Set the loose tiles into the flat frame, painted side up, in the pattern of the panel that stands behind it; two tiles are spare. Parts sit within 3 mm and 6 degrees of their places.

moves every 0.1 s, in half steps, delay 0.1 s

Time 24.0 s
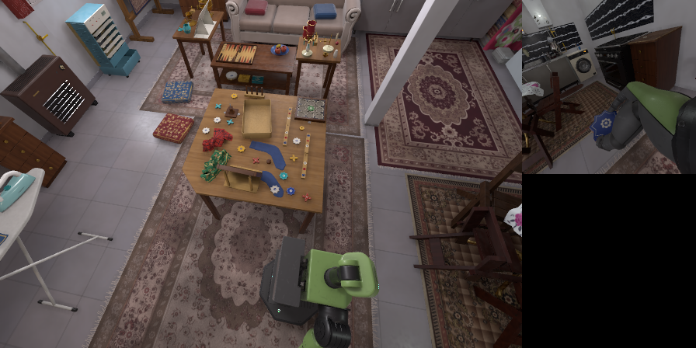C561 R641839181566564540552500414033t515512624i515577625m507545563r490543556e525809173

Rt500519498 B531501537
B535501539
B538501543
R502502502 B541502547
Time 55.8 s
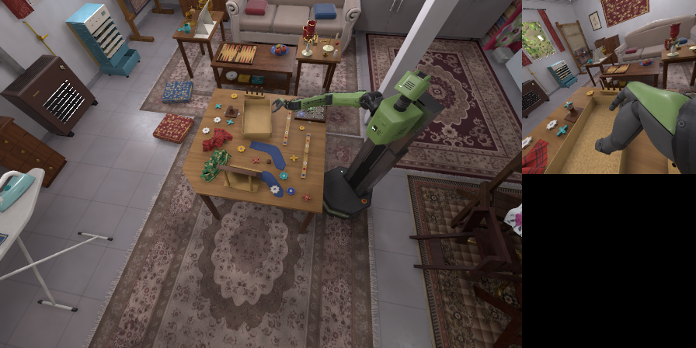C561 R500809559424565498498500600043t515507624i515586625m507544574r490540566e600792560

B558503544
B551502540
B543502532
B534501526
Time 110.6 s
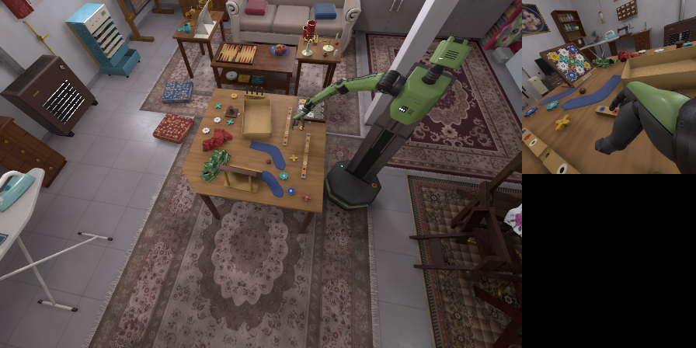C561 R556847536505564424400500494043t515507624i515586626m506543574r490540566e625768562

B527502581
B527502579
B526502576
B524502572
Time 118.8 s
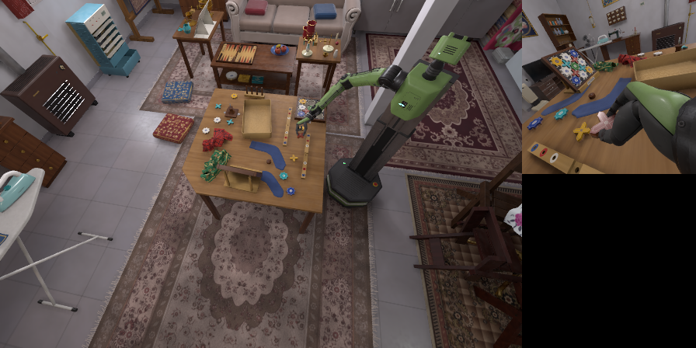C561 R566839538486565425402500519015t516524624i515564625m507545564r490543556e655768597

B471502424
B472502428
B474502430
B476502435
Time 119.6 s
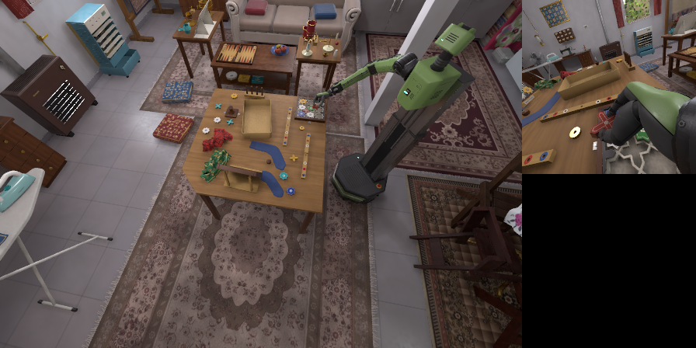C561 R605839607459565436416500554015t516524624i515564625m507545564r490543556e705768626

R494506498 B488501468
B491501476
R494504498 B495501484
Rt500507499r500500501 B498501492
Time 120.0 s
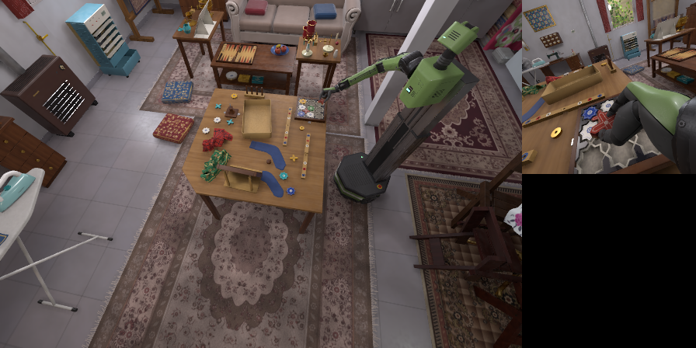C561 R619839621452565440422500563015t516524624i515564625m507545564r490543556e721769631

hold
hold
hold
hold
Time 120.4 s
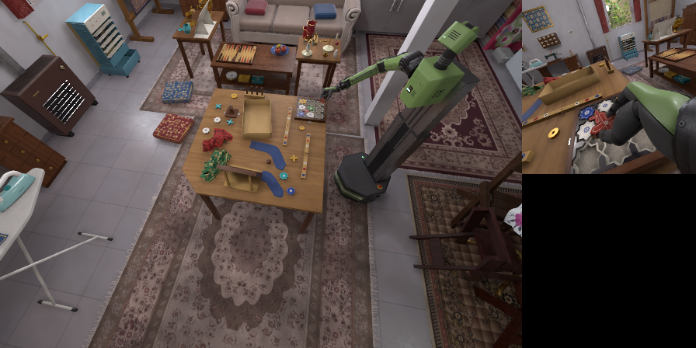C561 R620839622452565441422500563016t515524624i515564625m507545564r490543557e722769631

hold
hold
hold
R487518509504508498500 B500500500
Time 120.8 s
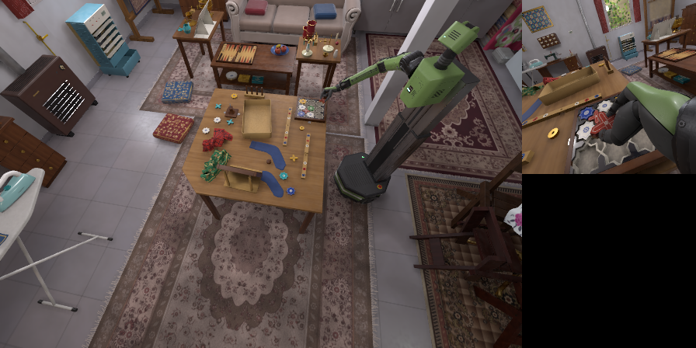C561 R620839622452565441423500563016t515524624i515564625m507545564r490543557e722769631

R478534520506518498500
R468548530508526497500
R461556535509530493500
R463558531509528491500t500508499i501491498
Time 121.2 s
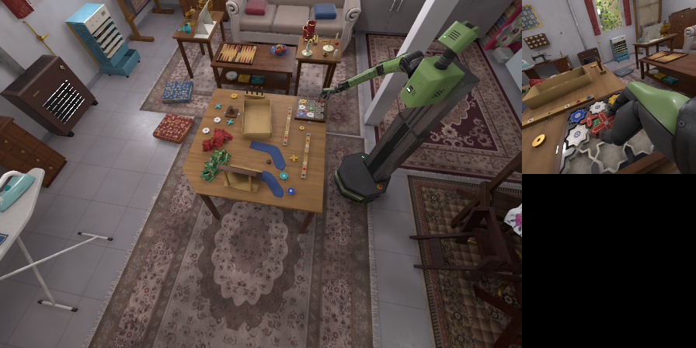C561 R616845626447568449430499571016t515524624i515564625m507545564r490543557e719775626

R472554524507522490500t501510498i502489497r500500499
R483544515503516492500t501512497i502488496m500500499
R491532507500510494500t501514497i502486496
R498518504500506496500t501515497i502486496
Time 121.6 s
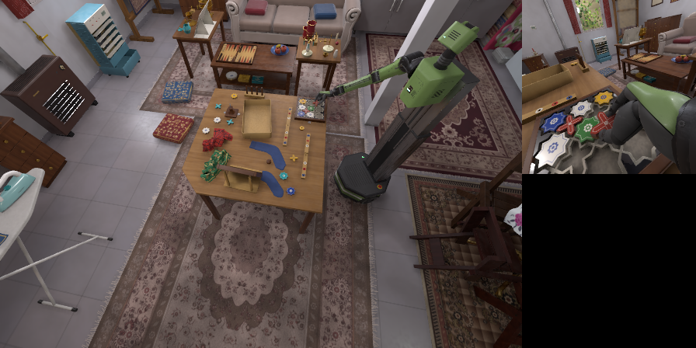C561 R610856632443573461443499582015t515524624i515564625m507545563r490543556e711783617

Rt501512497i502489497
Rt501509498i502491498
hold
Rt501507499i501492498
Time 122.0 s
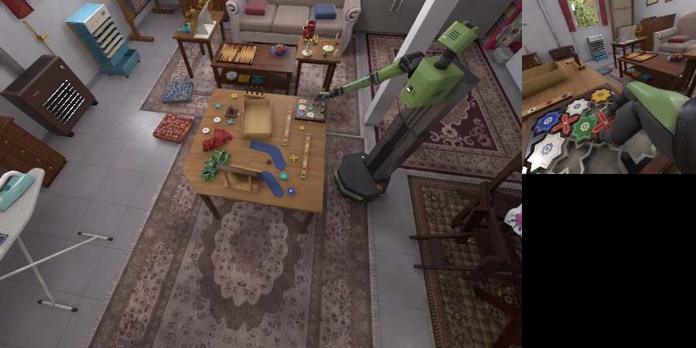C561 R610858632444574463445500584015t515524624i516564626m507545563r490543556e710784615

hold
Rm500500501
R500500500
hold
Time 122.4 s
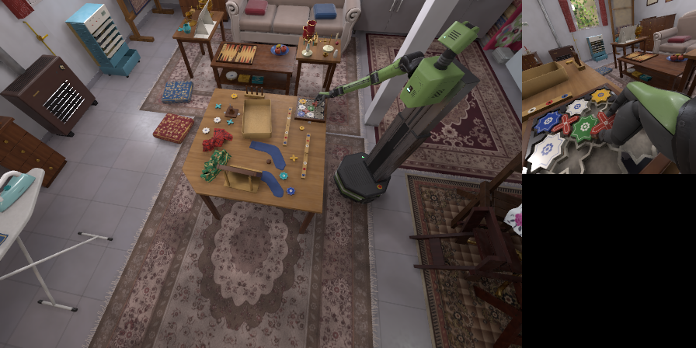C561 R610858632444574463445500584016t515524624i516564626m507545563r490543556e710784615

hold
hold
R500516502
R502526500500502500500
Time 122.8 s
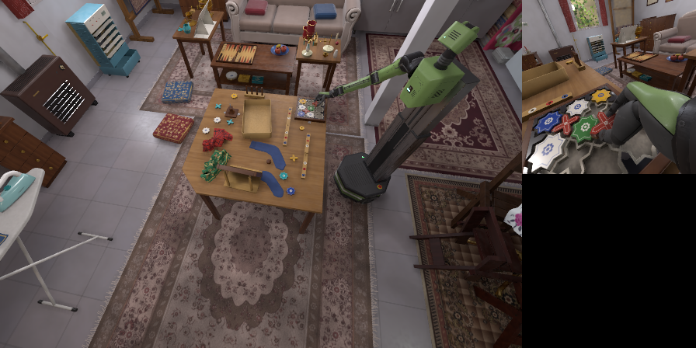C561 R610858632444574463445500584016t515524624i516564626m507545563r490543556e710784615

R500524498
R500518500
hold
hold
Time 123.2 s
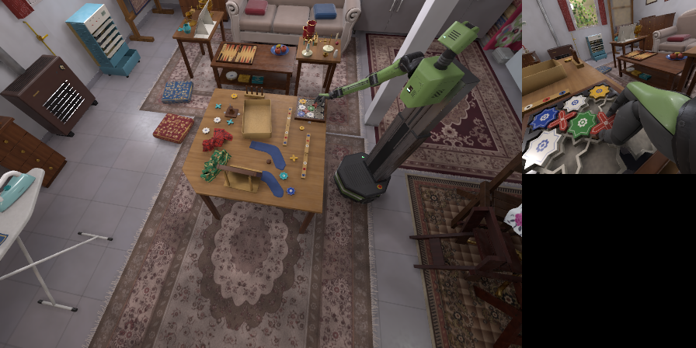C561 R611862632444574463446500584016t515524624i516564626m507545563r490543556e708785613

R498502500
hold
Rt501506499i500495499
R500502500t500502500i500498500
Rt500499500i500501500
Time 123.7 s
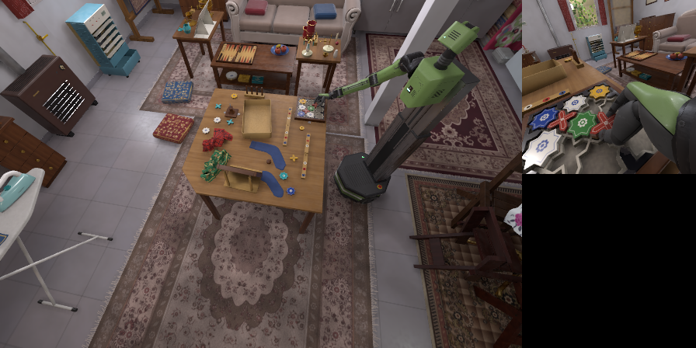C561 R610862632444574463446500584016t515524624i515564626m507545563r490543556e708786612

Rt500498500i500502500
R500500500t500496500i500503500
R500494500t500496500i500504500
R502486502500500500500t500496500i500507500m500499505r500498504
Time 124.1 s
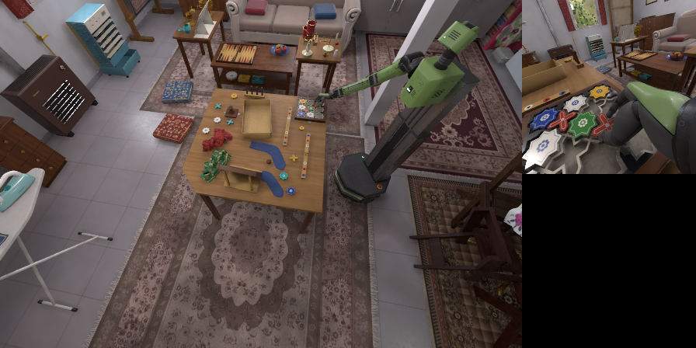C561 R610861632444574463446501584021t515520625i515568626m507545564r490543556e709785613

R513470511498494504500t500499500m500500506r500499505
R528458522495486510500t500501500m500500506r500499505
R546458532493478512500m500500506r500499506
R553464538491476511500r500499505
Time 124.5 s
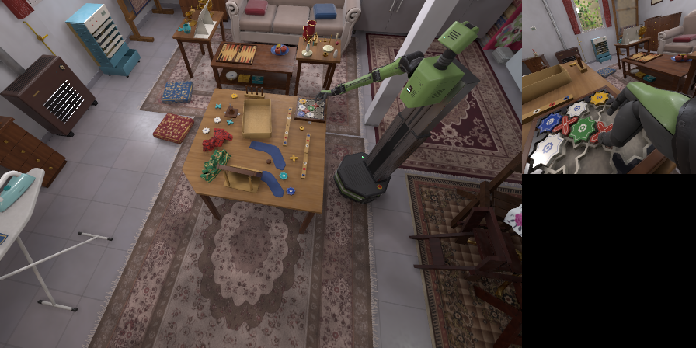C561 R615853635443571458440500580025t515519625i515574626m507544570r490541561e713781619

R549470538491478509500
R540476531492482505500m499500501r500500502
R523488518496488504500
R505500508m500500501
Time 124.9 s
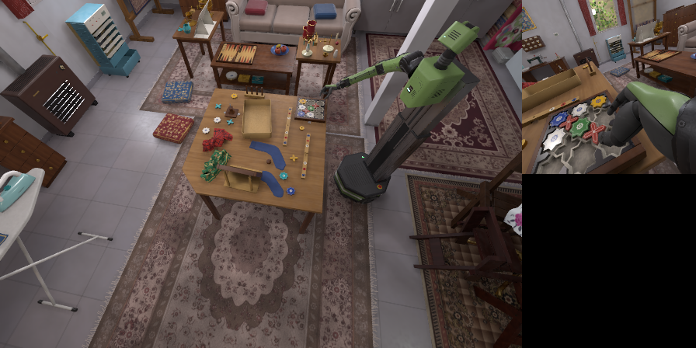C561 R625846641447565446429500570024t515520625i515574626m506544573r490540566e719772629

R496506502500500500500
hold
R496504502
hold
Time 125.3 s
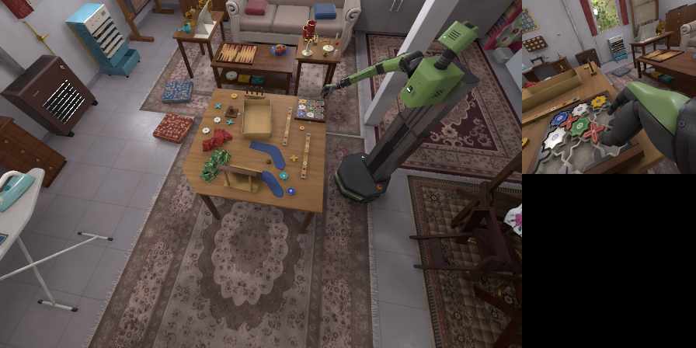C561 R625846642447565445428500570024t515520625i515574626m507544574r490540566e719771629

B504500505
B510500513
B517500523
B524501531
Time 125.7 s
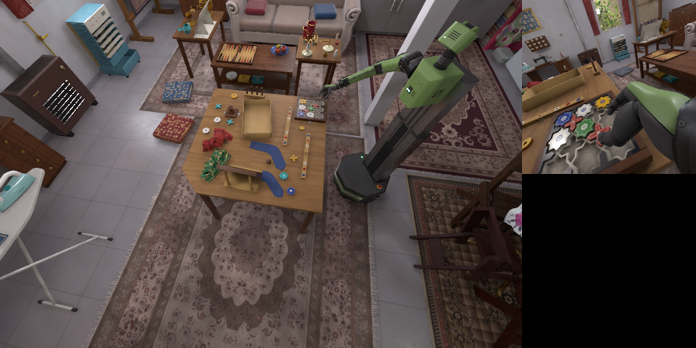C561 R618846636449564443426500567024t515520625i515574626m507544574r490540566e712771627

R492506497 B531501539
B537501546
B542502554
B548503563
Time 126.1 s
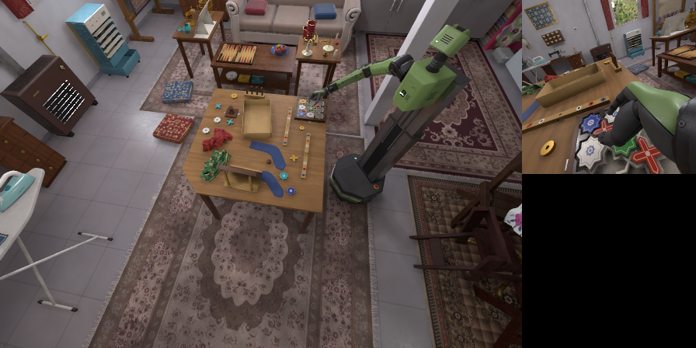C561 R593846616456564438418500558024t515520625i515574626m507544574r490540566e692771620

R492506497 B552503568
B555503571
R496504498 B557504576
B560504581
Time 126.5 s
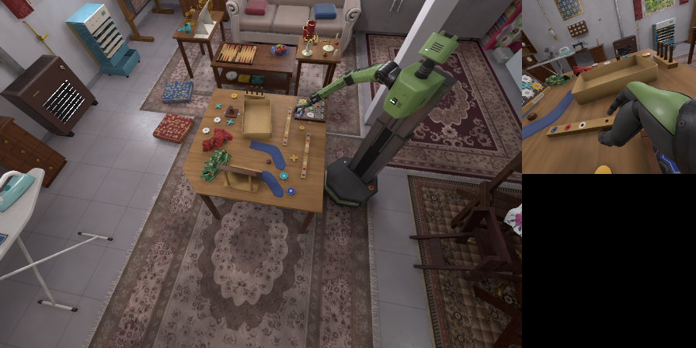C561 R551846568472564429407500537024t515520625i515574626m507544574r490540566e643771593

B562505582
B562505582
R496504496 B561505581
B560505577
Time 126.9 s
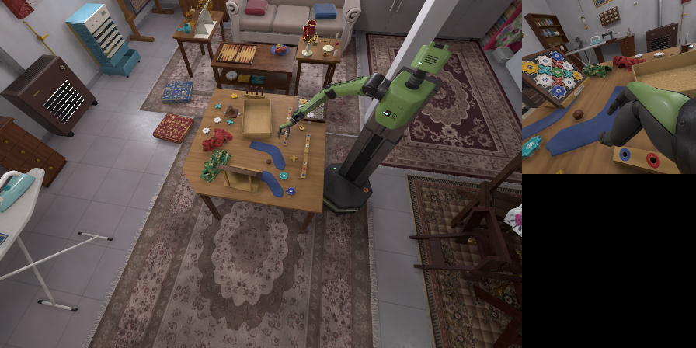C561 R522846508491565424401500513024t515520625i515574626m507544574r490540566e605771556

B557504574
B554504571
B550504567
B547503561
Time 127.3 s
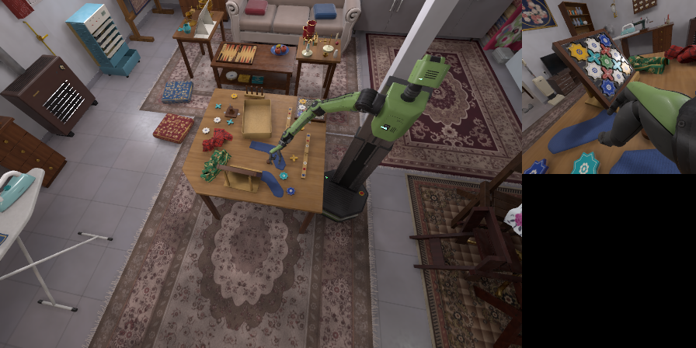C561 R509846451507565424400500491024t515520625i515574626m507544574r490540566e580771516

R498504500 B542503553
R498504502 B535502546
B529502537
B522501527
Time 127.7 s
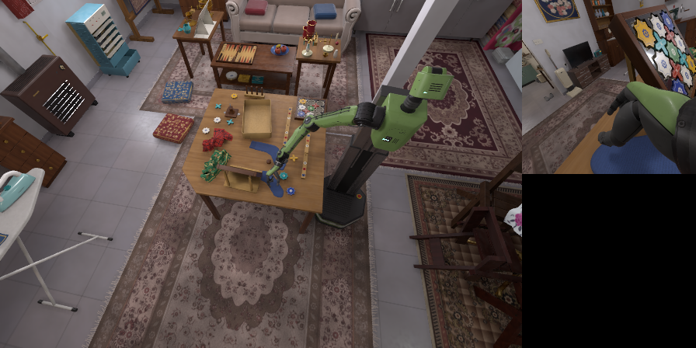C561 R507847416517565426403500477024t515520625i515574626m507544574r490540566e570771492

R498502504 B516501519
B509501511
R496504504
hold
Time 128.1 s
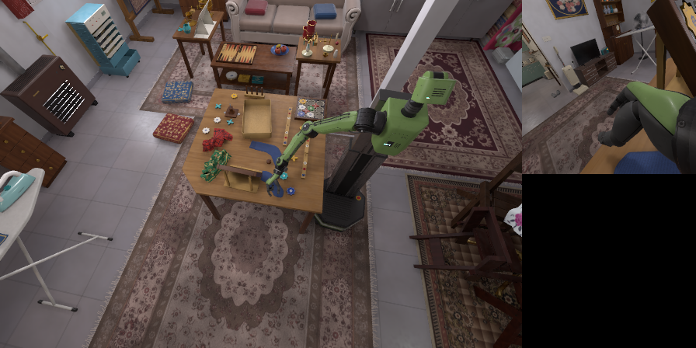C561 R508846403521565427404500473024t515520625i515574626m507544574r490540566e565771479

hold
hold
hold
hold
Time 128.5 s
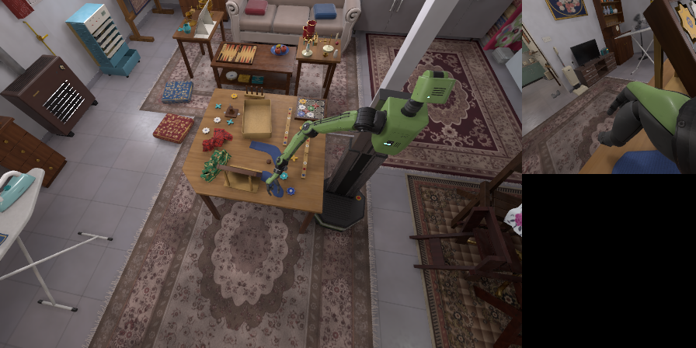C561 R508846403521565427404500473024t515520625i515574626m507544574r490540566e565771479

R498504498
hold
hold
hold
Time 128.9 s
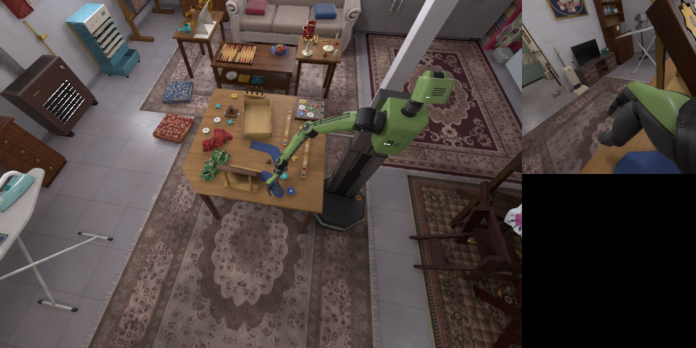C561 R508846403521564427404500473024t515520625i515574626m507544574r490540566e565771478

R511510511502494500500t500494500i500506500 B500500500
R528514528504486500500t500485500i500515500
R544516548506480498500t500478500i500522500
R556516560508476499500t500481499i500518499
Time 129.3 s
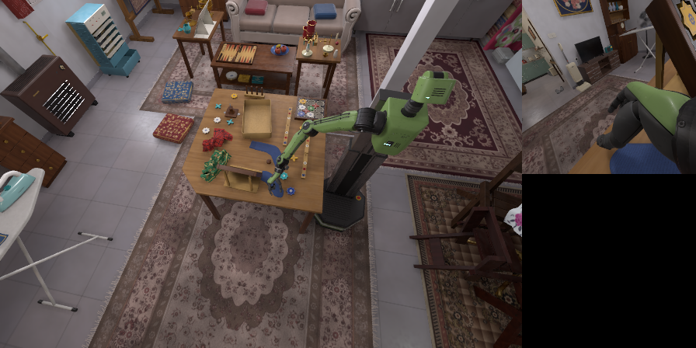C561 R514848409527566430407501464045t515507625i515588626m507544574r490540566e566769482

R561516567506472498500t500489499
R563518567504472498500t500496500
R562524559504478500500
R556530548502484502500
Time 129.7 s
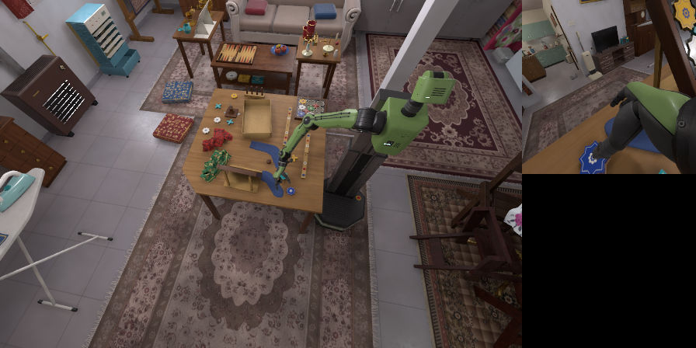C561 R528852423540569440415503448061t515495624i515598625m507544574r490540566e568765490

R542534529502490506500
R525534510501496508500
R510524499
hold
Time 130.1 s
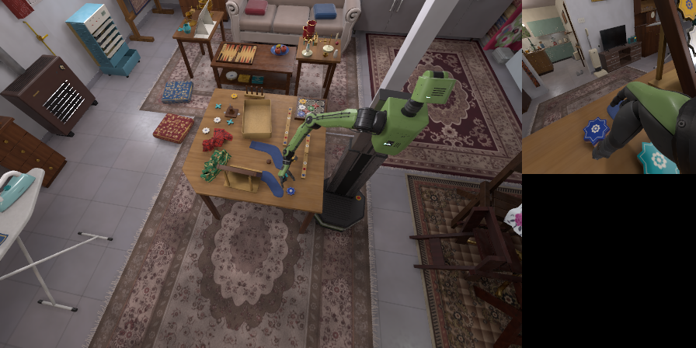C561 R535857427539571442417500444060t515496625i515598625m507544574r490540566e572768492

hold
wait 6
R496508498500500500500
hold
hold
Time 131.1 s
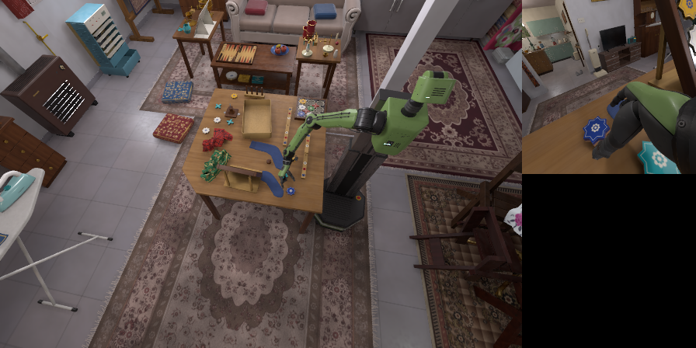C561 R534857427539571442417500444060t515496625i515598625m507544574r490540566e572768492

R498508498
hold
R498510496500502500500t501503500i500495500
R506518480500506498500t501504500i500494500
R515526465500510498500t500504500i500494500
R519536457500512500500t500503500i500494500
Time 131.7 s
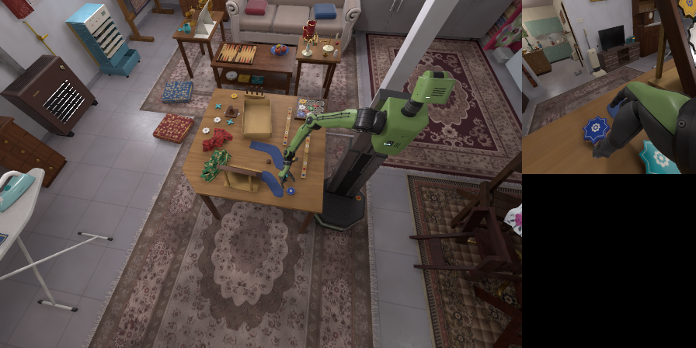C561 R535858426538571441416501446055t515498625i515594625m507544574r490540566e573769492

R517542463500514500500t500504500i500494500
R510540475500512500500i500494500
R503534488500508502500t500503500i500494500
R500524496t500503499i500494500
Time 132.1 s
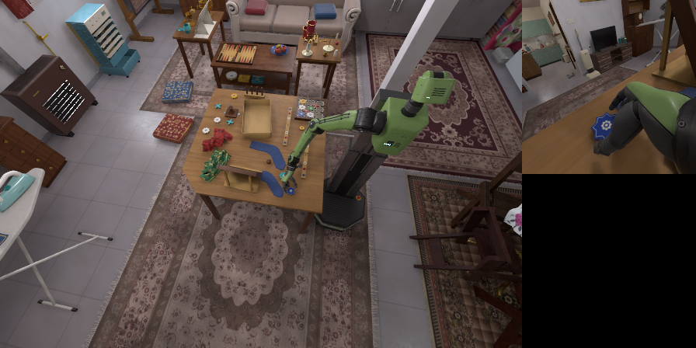C561 R539865419533571437411501454047t515503625i515586625m507544574r490540566e579777489

R498514498t500503500i500495500
Rt500504500i500495500
Rt500505500i500501500
hold
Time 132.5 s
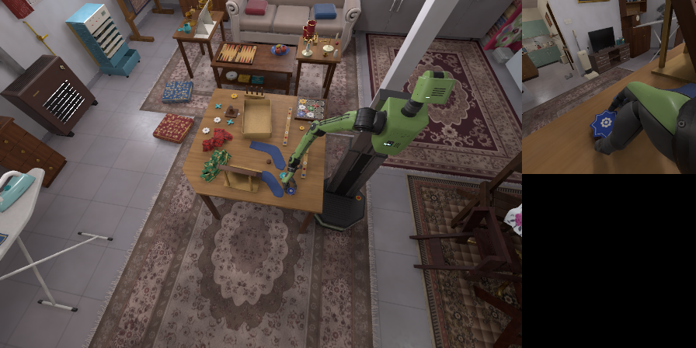C561 R539867418531571437410500456040t515507625i515580625m507544574r490540566e580779487

Rt500504500
Rt500504500
Rt500504500
Rt500504500
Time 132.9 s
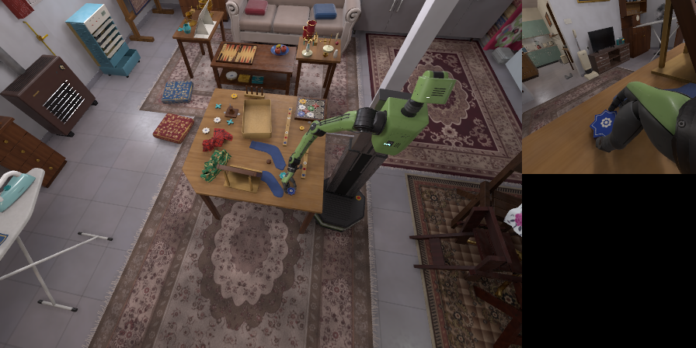C561 R539867418531571437410500456036t515512624i515582625m507544574r490540566e580779487

Rt500504500
Rt499500500i500499500
Rt500506500i500492500m500500499r500500499
Rt501512499i501485499m500500497r500500497
Rt501517498i501482498
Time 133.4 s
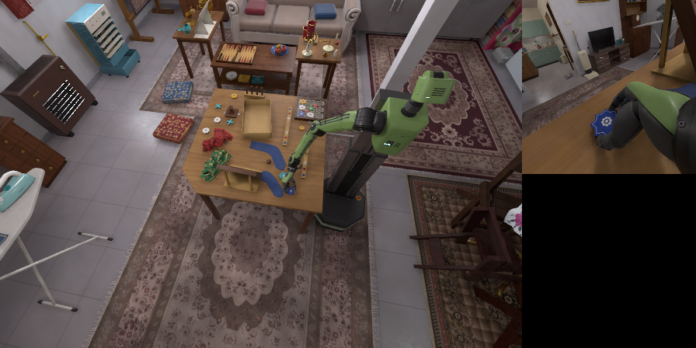C561 R539867418531571437410500456034t515514624i515582625m507544574r490540566e580779487

Rt501517497m500500497r500500497
R496496498500498498500t501519497i501482498m500500497r500500497
R496482498500496496500i502482497m500500497
R490458495498490496500m500500497r500500497
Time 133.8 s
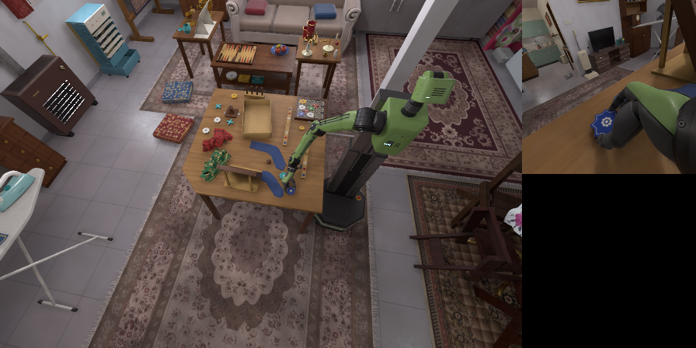C561 R539866418532571437411500455032t515516624i515580626m507544570r490540562e579777488

R481438490494482496500m500500497r500500497
R467424483492478497500
R458418477490478497500t502518497m500500497r500501498
R458424475492480495500
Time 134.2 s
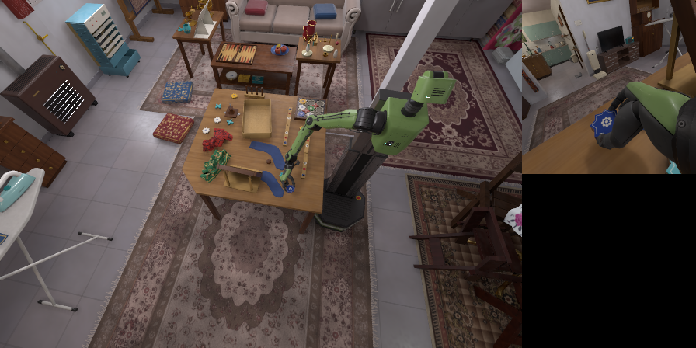C561 R534851416542567439417501444032t515515624i515580625m507544566r490540558e568765490

R463440479494484496500
R479468488496490498500m500501498r500501499
hold
hold
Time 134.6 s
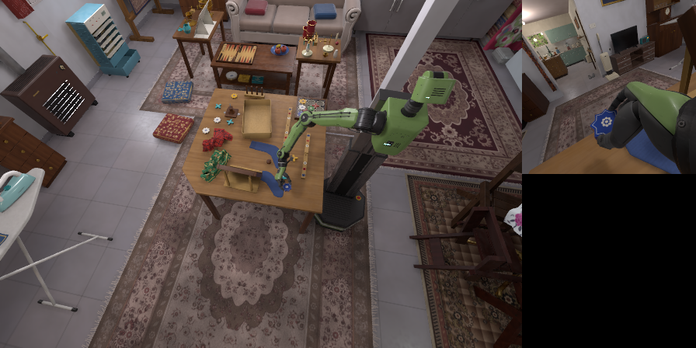C561 R529839413549564441423500436032t515515624i515580625m507544564r490542557e561758489

Rr500501499
hold
hold
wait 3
B499500498
